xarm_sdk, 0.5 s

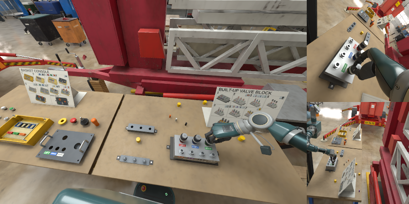R 391 -268 146, 1 1 -100, -5 100 1, 8, tips 22 38 121, 23 53 123, 7 68 126, -10 43 56, -22 42 51. Base. Camera 126 9 699, 64 13 -75, 19 -98 0
arm.set_servo_cartesian([390.9, -267.8, 145.6, 179.6, 0.4, -177.0])
arm.set_gripper_position(68)
arm.move_thumb(22.1, 37.5, 121.4)
arm.move_index(23.4, 52.7, 123.4)
arm.move_middle(6.9, 67.7, 125.7)
arm.move_ring(-10.3, 42.9, 56.0)
arm.move_little(-21.9, 41.8, 50.5)
base.move(0.0, 0.0, 0.0)

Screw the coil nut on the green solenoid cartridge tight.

arm.set_servo_cartesian([396.7, -268.7, 145.3, 180.0, 0.8, -157.5])
arm.set_gripper_position(349)
arm.move_thumb(15.2, 18.7, 123.7)
arm.move_index(23.8, 75.2, 124.9)
arm.move_middle(6.6, 76.2, 124.7)
arm.move_ring(-10.3, 41.6, 60.3)
arm.move_little(-22.0, 40.5, 54.7)
base.move(0.3, -0.2, 0.0)
